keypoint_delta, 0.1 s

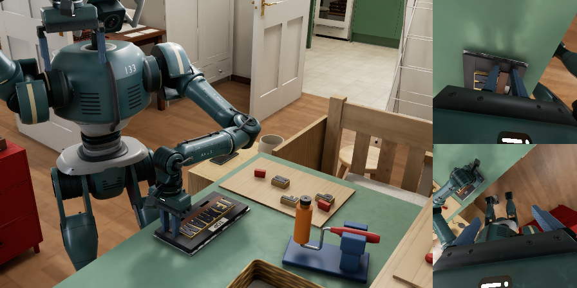R -316 299 1022, 0 100 0, -88 0 -47, 110. L -115 755 1007, 0 100 -2, -79 1 62, 27. Base. Camera 1627, 0 44 90, 100 -1 0

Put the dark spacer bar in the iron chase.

R500500500 L500498500494500504505500496 B500500500
